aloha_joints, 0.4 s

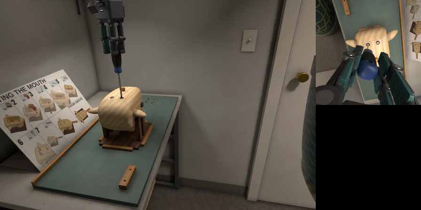R joints 136 41 38 108 -61 -65 -26, 713 -250 1221, 1 1 -100, 94 -33 0, 31. Torso joints 813. Base. Camera 293 341 1329, 37 -83 -42, -92 -39 -4
[2.368, 0.713, 0.670, 1.880, -1.067, -1.138, -0.447, 0.28, 0.813, 0.000, 0.000, 0.000]

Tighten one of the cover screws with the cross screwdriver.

[2.439, 0.616, 0.528, 1.867, -0.952, -1.051, 0.381, 0.00, 0.813, 0.000, 0.000, 0.000]
